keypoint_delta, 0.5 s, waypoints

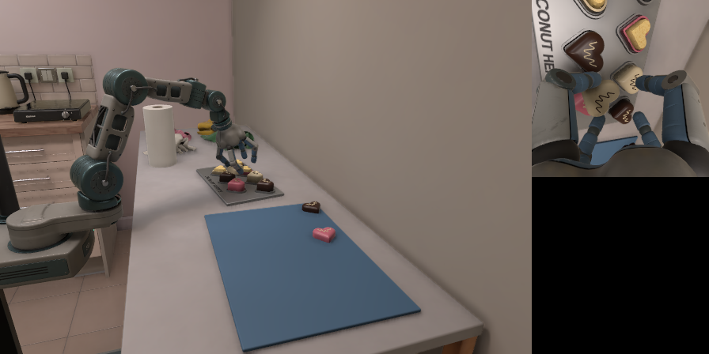R -84 411 1244, 35 90 25, 93 -31 -20, 76, tips 0 -51 158, 44 0 157, 0 43 156, -50 0 157. Base. Camera 517, 0 35 94, 100 -1 0

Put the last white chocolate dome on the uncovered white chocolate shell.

R459517584471495492438505582t500504499i500500500m500500500r506500499 B500500500
